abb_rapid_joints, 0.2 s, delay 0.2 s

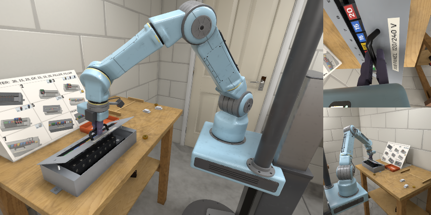R joints -59 42 -27 91 3 55 -77, 494 377 1026, 11 0 -99, -99 0 -11, 8. Torso joints 595. Camera 104 747 1325, 35 -86 -37, -91 -40 6
MoveAbsJ [-59.4,41.9,-26.5,90.8,3.5,54.6,-76.7], vmax, fine, tool0;
g_MoveTo 8.2;
Set_torso [594.6];

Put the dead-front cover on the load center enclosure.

MoveAbsJ [-60.2,42.1,-26.0,93.7,4.8,50.9,-75.3], vmax, fine, tool0;
g_MoveTo 0.0;
